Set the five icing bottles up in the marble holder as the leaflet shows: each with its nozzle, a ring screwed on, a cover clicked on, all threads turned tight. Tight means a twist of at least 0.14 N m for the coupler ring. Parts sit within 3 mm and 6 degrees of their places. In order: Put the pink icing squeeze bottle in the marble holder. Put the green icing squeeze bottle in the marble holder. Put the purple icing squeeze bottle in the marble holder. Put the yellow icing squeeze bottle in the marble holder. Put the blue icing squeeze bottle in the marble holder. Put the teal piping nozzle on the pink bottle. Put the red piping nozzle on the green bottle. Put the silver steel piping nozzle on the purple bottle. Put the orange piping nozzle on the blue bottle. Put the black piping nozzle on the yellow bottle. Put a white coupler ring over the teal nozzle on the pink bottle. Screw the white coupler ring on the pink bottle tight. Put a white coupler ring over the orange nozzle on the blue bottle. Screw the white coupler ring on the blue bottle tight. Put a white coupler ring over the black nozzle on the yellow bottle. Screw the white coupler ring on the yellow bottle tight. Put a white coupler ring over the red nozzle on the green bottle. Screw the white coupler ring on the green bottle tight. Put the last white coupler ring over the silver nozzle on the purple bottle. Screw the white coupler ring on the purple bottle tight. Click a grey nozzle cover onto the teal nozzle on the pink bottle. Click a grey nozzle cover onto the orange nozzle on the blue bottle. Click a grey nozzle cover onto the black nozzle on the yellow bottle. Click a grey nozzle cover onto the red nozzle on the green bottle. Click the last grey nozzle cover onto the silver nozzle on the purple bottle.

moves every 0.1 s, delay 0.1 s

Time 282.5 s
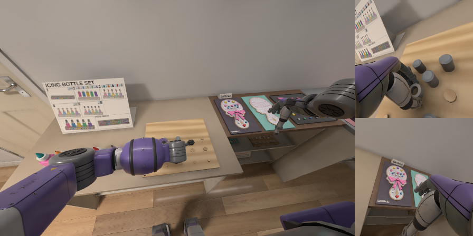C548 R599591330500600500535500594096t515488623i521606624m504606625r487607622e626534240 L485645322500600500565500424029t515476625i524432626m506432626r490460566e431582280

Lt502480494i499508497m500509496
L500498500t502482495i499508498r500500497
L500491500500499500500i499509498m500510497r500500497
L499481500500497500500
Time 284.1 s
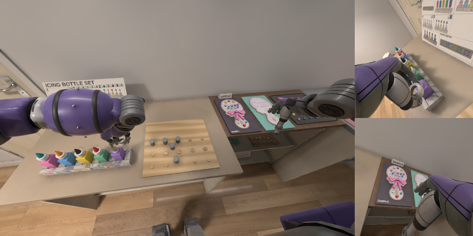C548 R599591330500600500535500594096t515488623i521606624m504606625r487607622e626534240 L440606317500600500600500501026t515474624i524433625m506432626r490457555e403541286

L470507496499488500500e486496487
L486510498500494500500
L496508500
L499505500500499501500
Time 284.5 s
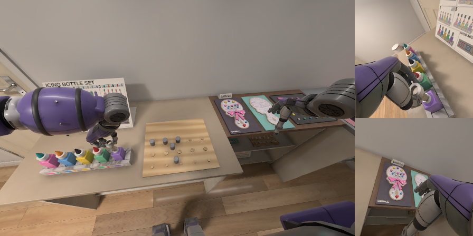C548 R599591330500600500535500594096t515488623i521606624m504606625r487607622e626534240 L429609316501600500599499515026t515474624i524433625m506432626r490456555e397536281

hold
hold
L501502499
L501504499
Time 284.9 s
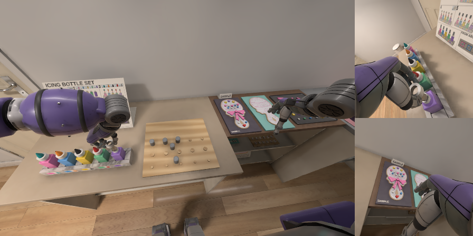C548 R599591330500600500535500594096t515488623i521606624m504606625r487607622e626534240 L429610316500600500599500516026t515474624i524433625m506432626r490456555e397537281

L501509500
L500514500
L500516500
L500514500
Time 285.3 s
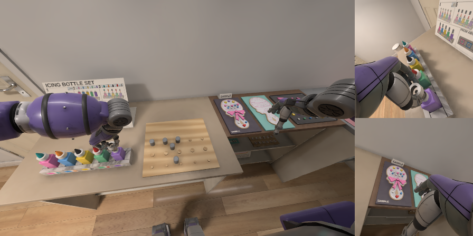C548 R599591330500600500535500594096t515488623i521606624m504606625r487607622e626534240 L429614315500600500599500516026t515474624i524433625m506432626r490456555e398539281

L500512500
L500510500
L500508500
L500507500500502500500
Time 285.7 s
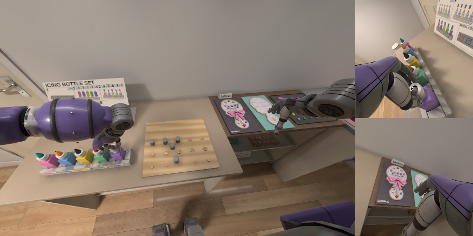C548 R599591330500600500535500594096t515488623i521606624m504606625r487607622e626534240 L429619315500600500599500516026t515474624i524433625m506432626r490456555e398542282

L500504500500511500500
L500501500500524500500e493492495
L500501500500539500500
L500501500500550499500e480485482
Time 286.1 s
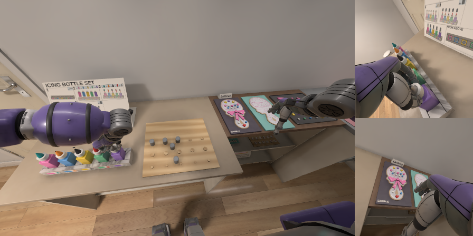C548 R599591330500600500535500594096t515488623i521606624m504606625r487607622e625534240 L429620316500600500600500493026t515474624i524433625m506433625r490456555e397541281

L500501500500555499500
L500501499500558499500e470491461
L501501499500558500500e468499449
L501501499500558500500e470502443
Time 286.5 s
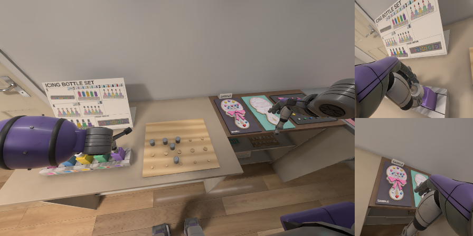C548 R599591330500600500535500594096t515488623i521606624m504606625r487607622e625534239 L429620315500600499566499425026t515474624i524433625m506433625r490456555e388536270

L500501500501556499500
L499502499501554499500e483496455
L499502499500551499500
L500502499500546499500
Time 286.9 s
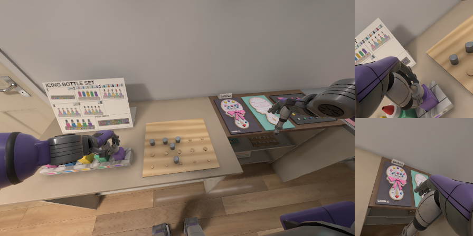C548 R599591330500600500535500594096t515488623i521606624m504606625r487607622e626534240 L429620316499600500493500400026t516474624i524433625m506433625r490456555e378535250

L501501499500540499500
L500501500500529499500
L499501500500521499500
L499501500500517500500e506482516
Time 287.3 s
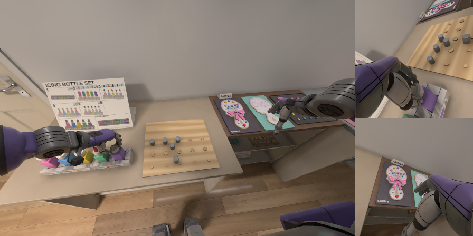C548 R599591330500600500535500594096t515488623i521606624m504606625r487607622e626534240 L429620316499600500445500416026t515474624i524433625m506433625r490456555e377529249

L499501500499516500500e504490511
L499501500499515500500
L500501500500515500500
L500501500500518500500
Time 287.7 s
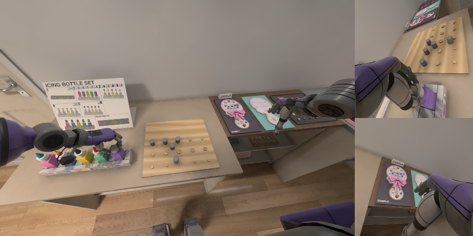C548 R599591330500600500535500594096t515488623i521606624m504606625r487607622e626534240 L429620315499600500428500431026t515474624i524433625m506433625r490456555e379524253

L500501500499526500500e498529494
L500501499499534500500
L500501499500541499500
L500501500500549499500t500482495i498510497m500509497
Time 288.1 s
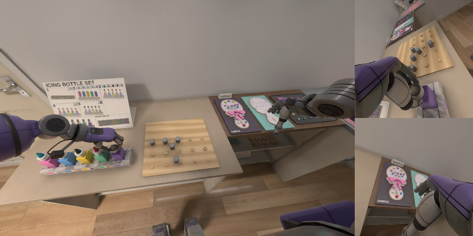C548 R599591330500600500535500594096t515488623i521606624m504606625r487607622e626534240 L429620316499600500407499464026t516474624i524433625m506433625r490456555e379533253

L500501500500555500500
L501501500499558501500
L501501500499558501500e527505545
L500501500499558501500
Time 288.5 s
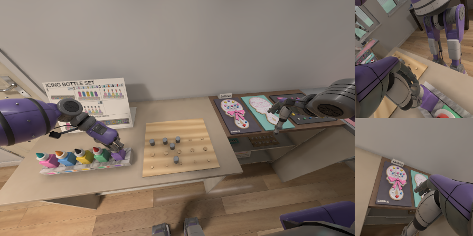C548 R599591330500600500535500594096t515488623i521606624m504606625r487607622e626534240 L429621316500600501408500539026t515474624i524433625m506433625r490456555e385538265

L500501500500558501500e530500539
L500501500500557501500
L500501500499554501500
L500501500499546501500e521497521
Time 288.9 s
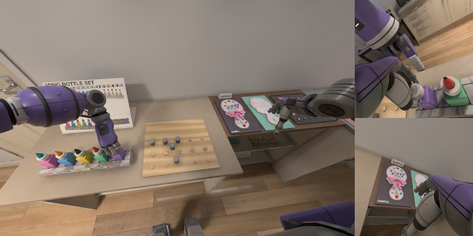C548 R599591330500600500535500594096t515488623i521606624m504606625r487607622e626534240 L429620315501600501465499594026t515474624i524434625m506433625r490456555e396538280

L500501500500535501500
L500501500500519501500
L500501500500507501500
hold
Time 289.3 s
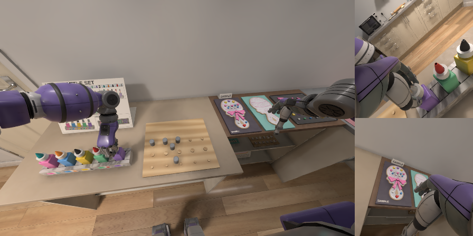C548 R599591330500600500535500594096t515488623i521606624m504606625r487607622e625534240 L429620315501600500505500600026t515474624i524433625m506433625r490456555e402537286

hold
L500501500500499501500t501488497i499506498m500505498
L500501500500496501500t500497500i500501500m500501500
L500501500500490501500t500501500i500499500m500499500
L499501500500481501500t500501500i500498500m500498500
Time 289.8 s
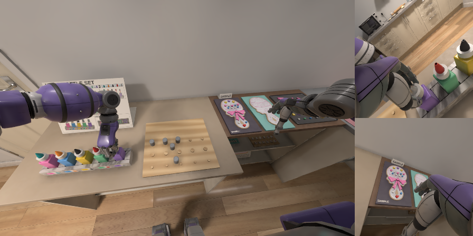C548 R599591330500600500535500594096t515488623i521606624m504606625r487607622e626534240 L429620315501600500504500600027t515475624i524433625m506433625r490456555e402537286

L499501500500465501500t500501500i500498500m500498500e488502488
L499500500500451500500t500502500i500498500m500497500
L500499500500444500500t501504500i500495500m500495500r500501502e474501473
L499500500500442500500r500503506
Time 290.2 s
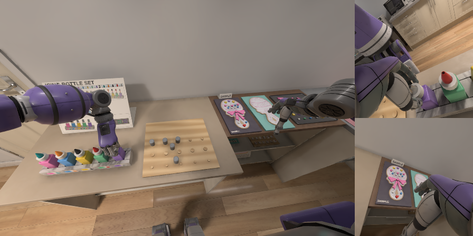C548 R599591330500600500535500594096t515488623i521606624m504606625r487607622e625534239 L429621315500600500460500592032t514477625i524431625m506430625r490456555e398539281

L499499500500442500500t501502500r500503507e471497462
L499499500500443500500r500502507
L500500500501443500500r500500505e474493457
L500501499501443499500r500500503
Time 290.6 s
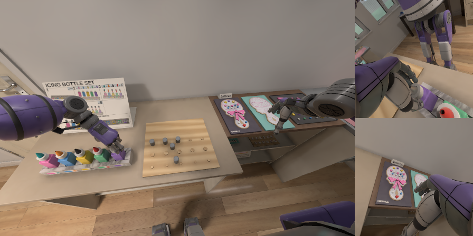C548 R599591330500600500535500594096t515488623i521606624m504606625r487607622e626534240 L429621316499600500406499533039t515481625i524426625m506426625r490460562e386538267

L500499500501448499500r500500502
L499499500501453500500e488488471
L500499500500460500500
L501499500501467499500
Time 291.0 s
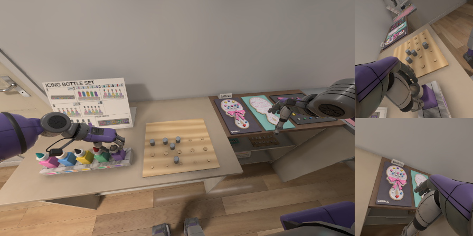C548 R599591330500600500535500594096t515488623i521606624m504606625r487607622e626534240 L429621315498600500408498460039t515481625i524426625m506426625r490460566e379535252

L501500499501472499500
L501500499500475499500e497500490
L502499500500476499500
L500500500500474500500e497518484
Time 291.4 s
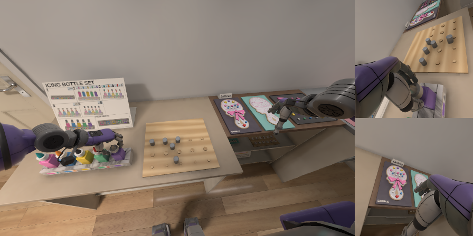C548 R599591330500600500535500594096t515488623i521606624m504606625r487607622e626534240 L429621315500600500433499426039t515481625i524426625m506426625r490460566e377532248

L500500500500469500500
L498501500500464501500
L499499502501460501500
L500499502501452500500
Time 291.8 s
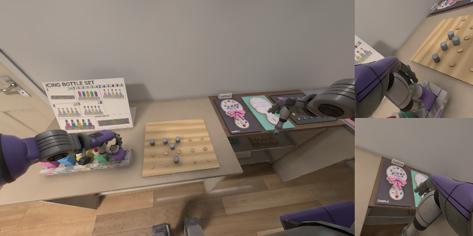C548 R599591330500600500535500594096t515488623i521606624m504606625r487607622e626534240 L429621315500600499469499405039t515481625i524426625m506426625r490460566e376538243

L501500501501445500500e511519528
L500500501501442500500
L500500501500443501500
L500501500499443501500e526523544
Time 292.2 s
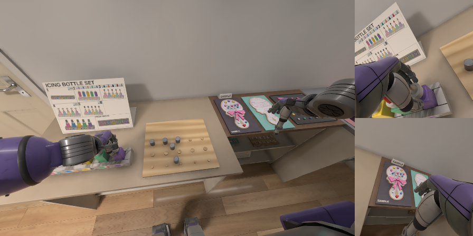C548 R599591330500600500535500594096t515488623i521606624m504606625r487607622e626534240 L429621316501600500542500409039t515481625i524426625m506426625r490460566e380546252

L500501499499443501500
L501500500499442501500
L501500499498447501500e528519529
L501501499498455501500e522510523
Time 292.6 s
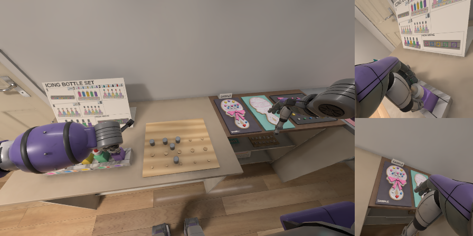C548 R599591330500600500535500594096t515488623i521606624m504606625r487607622e626534240 L429621315501600501595499468039t515481625i524426625m506426625r490460566e391556267

L501500500499468501500e515500518
L501500500499484500500
hold
hold
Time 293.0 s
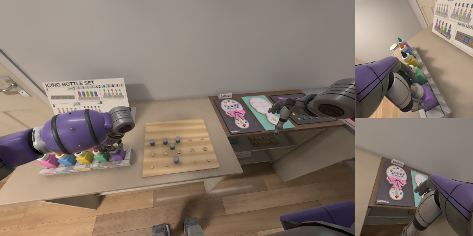C548 R599591330500600500535500594096t515488623i521606624m504606625r487607622e626534240 L429621315500600500599500515039t515481625i524426625m506426625r490460566e397558274

hold
Lt500494500i500504500m500505500
hold
Li500504500m500505500
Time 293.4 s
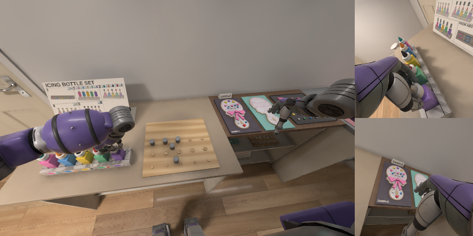C548 R599591330500600500535500594096t515488623i521606624m504606625r487607622e626534240 L429621315500600500599500515035t515478625i524428625m506428625r490460566e398558274

Lt500495500i500504500m500505500
Lt500500499i500504500m500505500
Li500505500m500501500
Lt500494499i499501500m500502499
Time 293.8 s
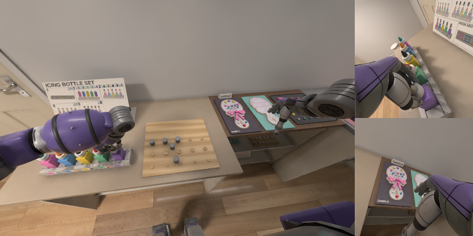C548 R599591330500600500535500594096t515488623i521606624m504606625r487607622e626534240 L429621315500600500599500515029t515476625i524432625m506433626r490460566e398558274

Lt501487497i499502499m500503498r500500498
Lt501482496i499504498m500506497r500500497
Li499506498m500507497
L500500500500505500500t501486497r500500497
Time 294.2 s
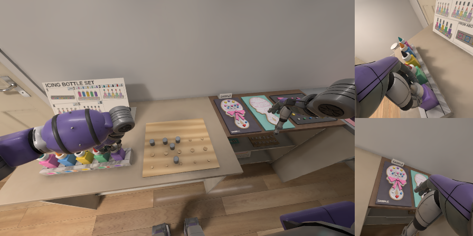C548 R599591330500600500535500594096t515488623i521606624m504606625r487607622e626534240 L429621315500600500599500515026t515473624i524431625m506433625r490460564e398558274

L500500500500516500500i499507499r500500497
L499500500500530500500
L499500500500543500500r500500497e480483484
L499500500500552500500
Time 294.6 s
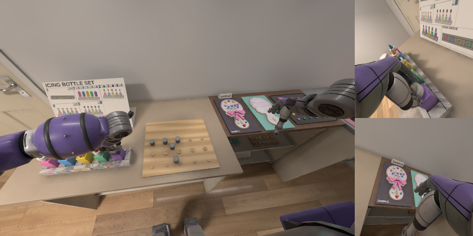C548 R599591330500600500535500594096t515488623i521606624m504606625r487607622e625534240 L429621315500600500599500485026t516474624i524432625m506433625r490460561e395556272

L500500500500556500500
L500500499500558500500r500499498e471477461
L500500499501557499500
L500500500500556499500
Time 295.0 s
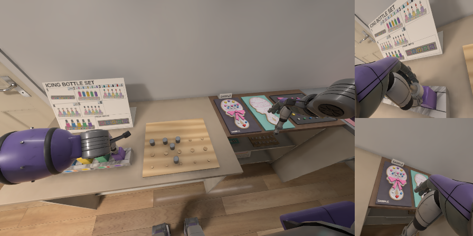C548 R599591330500600500535500594096t515488623i521606624m504606625r487607622e626534240 L429621315499600499558500419026t516474624i524432625m506433625r490459558e384548261

L500500500500557499500t500486496i499507498r500499498
L500500500500554499500e488480471
L499500499500547499500
L500501499500541499500e497481497
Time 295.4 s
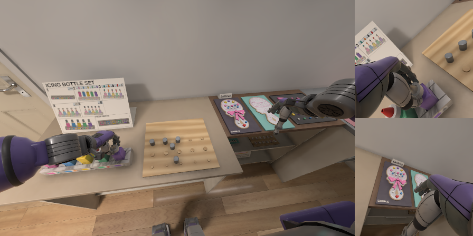C548 R599591330500600500535500594096t515488623i521606624m504606625r487607622e626534240 L429621315499600499484499401026t516473624i524431625m506433625r490458556e377540246

L500501500500535499500
L500500501500528499500
L499500500500523499500
L499500500500521500500e503489512
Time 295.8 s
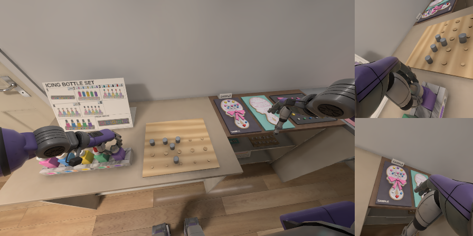C548 R599591330500600500535500594096t515488623i521606624m504606625r487607622e626534240 L429621315500600500441499419026t516473624i524431625m506433625r490458556e377532247

L499500501500521500500
L500500501500523500500e501511503
L500500500500530500500e501521501
L500500499500536500500t499487497m500507498r500499500
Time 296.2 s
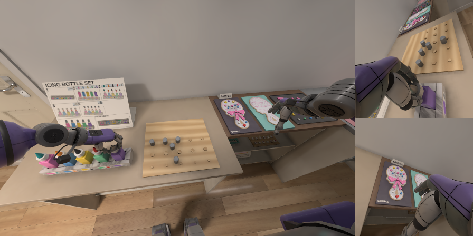C548 R599591330500600500535500594096t515488623i521606624m504606625r487607622e626534239 L429621315499600500419499441026t516473624i524431625m506433625r490458556e378531250

L501500499500542500500
L501500500500548500500
L501501501500554500500
L500501501500556500500e524507543
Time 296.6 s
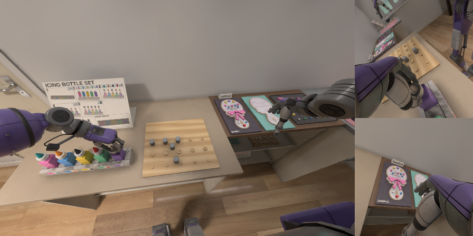C548 R599591330500600500535500594096t515488623i521606624m504606625r487607622e626534239 L429621315500600500400500500026t515474624i524432625m506433625r490457556e381538256

L500500500500557500500
L500500500500557501500
L500501500499557501500e529501538
L500500500500558501500
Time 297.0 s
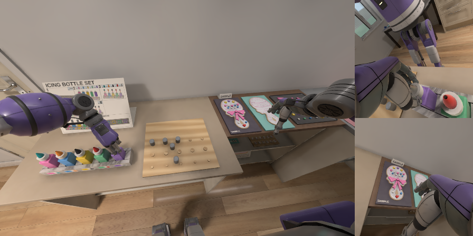C548 R599591330500600500535500594096t515488623i521606624m504606625r487607622e626534240 L429621315501600501430500572026t515474624i524432625m506433625r490457556e391541273

L499500500500556501500e525495528
L499500500500547502500
L499500500500535502500
L499500500500519501500
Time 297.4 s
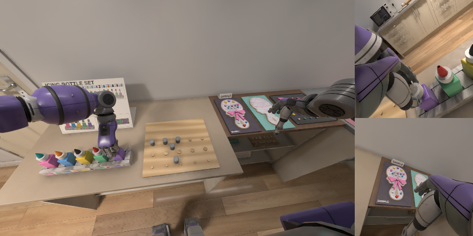C548 R599591330500600500535500594096t515488623i521606624m504606625r487607622e625534239 L429621315501600500495500600026t515474624i524432625m506433625r490457556e400540284

L499500500
hold
hold
L500500500500499501500t501491498i500504499m500505499
L500500500500497500500t500498500i500501500m500501500
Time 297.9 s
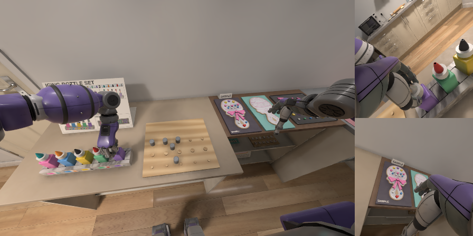C548 R599591330500600500535500594096t515488623i521606624m504606625r487607622e626534239 L429621315501600500505500600026t515474624i524432625m506433625r490457556e402539285

L500500500500490500500t500501500i500499500m500499500
L499500499500481500500t500501500i500498500m500499500
L500501499500465500500t500502500i500498500m500498500e488501488
L499501500500452500500t501502500i500497500m500497500
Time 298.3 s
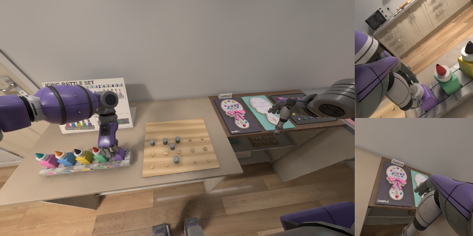C548 R599591330500600500535500594096t515488623i521606624m504606625r487607622e625534239 L429621315500600500491500600030t514476625i524431625m506432626r490457556e401540284

L499500500500444500500t501505500i500496500m500495500r500501502
L499500500500442500500i500497500r500502506e471500467
L500500500501442499500r500503507
L500500500501441499500t500501500r500502506e471495458
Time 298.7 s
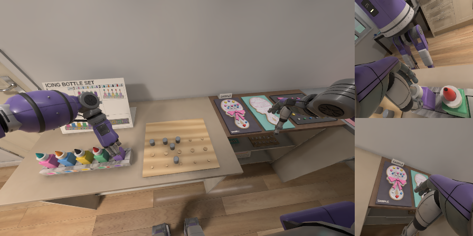C548 R599591330500600500535500594096t515488623i521606624m504606625r487607622e626534240 L429621315499600500427499568038t515480625i524427625m506427626r490458558e392541274

L500499500501442499500r500501505
L500499500500444499500t500499500r500500503
L500500499500449499500e483491464
L500500500501454500500
